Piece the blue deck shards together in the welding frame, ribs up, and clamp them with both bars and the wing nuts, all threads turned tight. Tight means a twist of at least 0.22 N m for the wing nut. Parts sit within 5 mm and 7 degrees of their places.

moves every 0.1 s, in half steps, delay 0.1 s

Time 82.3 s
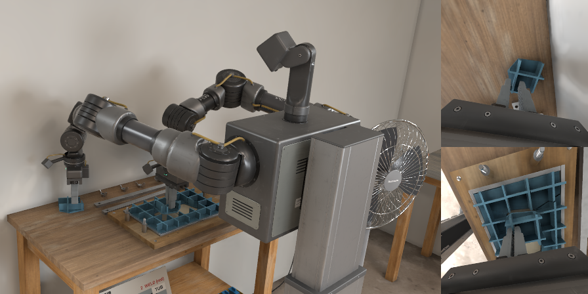C520 R473688626500600500431500572003e514597666 L394694637500600500474500597017e424604585

R500512500 L500508500
R502512501 L500510500
R502510501 L500510500
R500510500 L500508500
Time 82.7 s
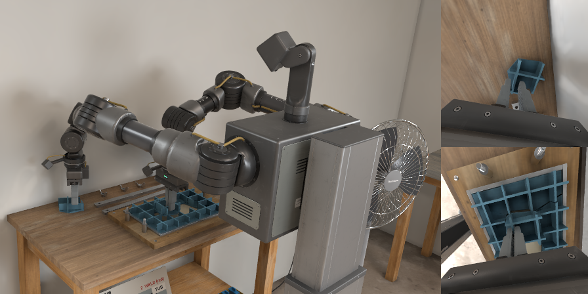C520 R473690626500600500431500572003e513598666 L394695637500600500474500597017e424605586

R500510500 L500508500
R501512498 L500508500
R500512500 L500508500
R500510500 L500508500
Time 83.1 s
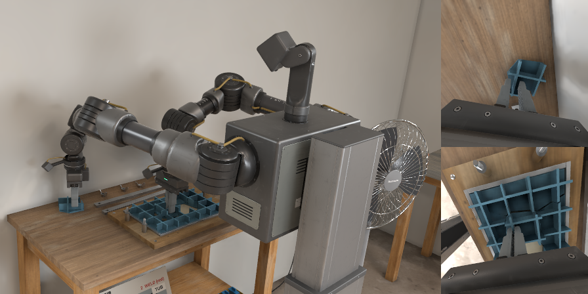C520 R473692626500600500431500572003e513600666 L394697637500600500474500597017e424606586

R500510500 L502508501
R501510498 L502508501
R501508498 L502508501
R500500500500500500500 L500500500
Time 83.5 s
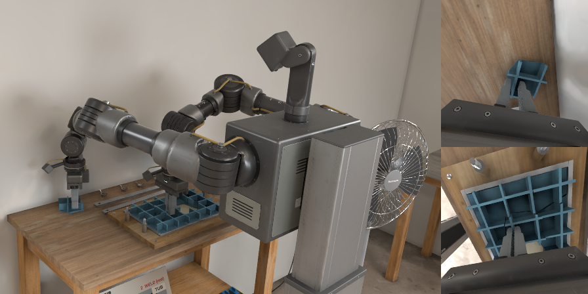C520 R473693626499600500431499572003e513601666 L394698637499600500474500597017e424607586

R501500503
R502500501499500497500
hold
hold
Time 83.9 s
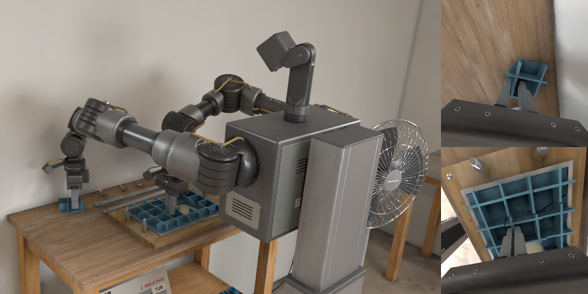C520 R473693626499600500431499572003e513601667 L394698637500600500474500597017e424607586

hold
R502502501
R502504501
R502506501
R502508501 L500500500
R501510498
hold
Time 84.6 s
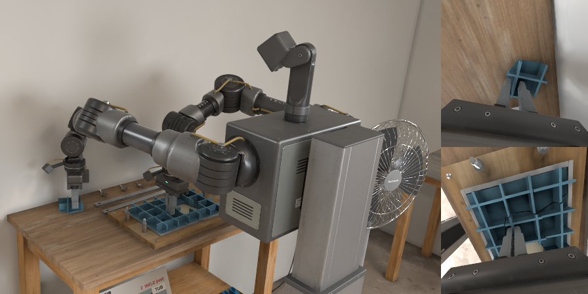C520 R473694626499600501431499572003e513601667 L394698637499600500474500597017e424607586

R499500502500500500500
R501500503499500497500
hold
hold
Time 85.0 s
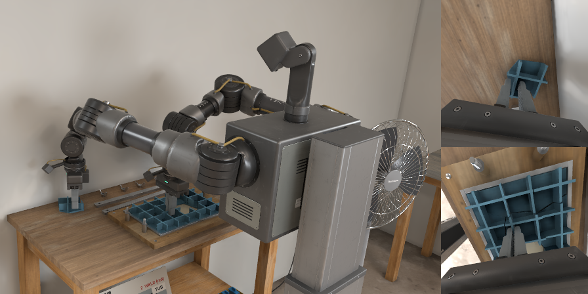C520 R473694626498600501431498572003e513601667 L394698637499600500474500597017e424607586

hold
hold
R503502504499500497500
R503500504
hold
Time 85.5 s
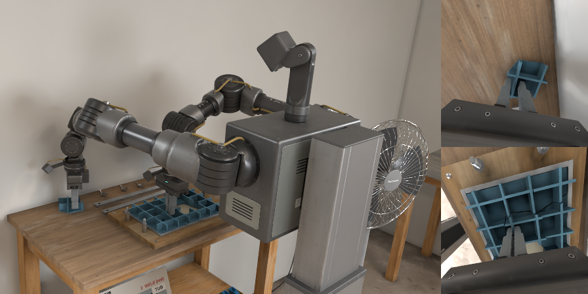C520 R473694626499600500431499572003e513601667 L394698637499600500474500597017e424607586

R500496500
hold
hold
hold
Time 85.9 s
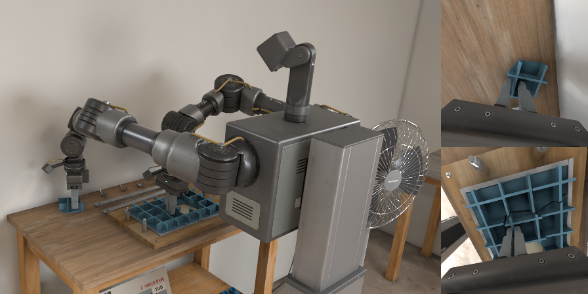C520 R473693627500600500431500572003e513601667 L394698637500600500474500597017e424607586

hold
L500494500
L500490500
L500486500
R499500497 L501486498
L500486500
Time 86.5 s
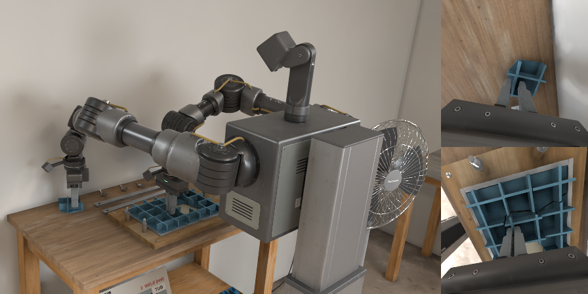C520 R473693627500600500431500572003e513601667 L394697637500600500474500597017e424606586

L500486500
L500488500
L502490501
L500496500
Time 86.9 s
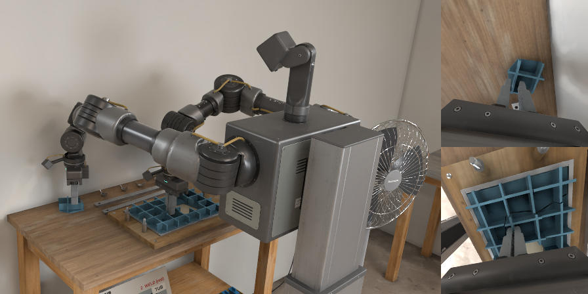C520 R473693626500600500431500572003e513601666 L394694637500600500474500597017e424605586

L500502500
L500506500
R500500500 L500508500
R500502500 L500508500
